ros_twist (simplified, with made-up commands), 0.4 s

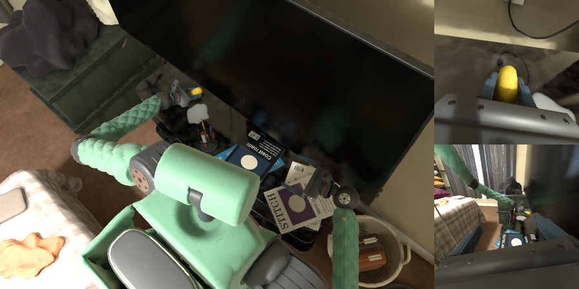R 446 29 848, -15 99 -7, 97 16 20, 110. L 591 743 542, 86 -17 -48, -20 -98 0, 39. Camera -67 -279 2219, 27 39 -88, 68 -73 -11

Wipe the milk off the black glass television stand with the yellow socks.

right_twist: {linear: {x: 0.000, y: 0.000, z: 0.000}, angular: {x: 0.00, y: 0.00, z: 0.00}}
right_gripper: {position: 0.110}
left_twist: {linear: {x: -0.002, y: -0.054, z: -0.003}, angular: {x: 0.00, y: 0.00, z: -0.34}}
left_gripper: {position: 0.033}
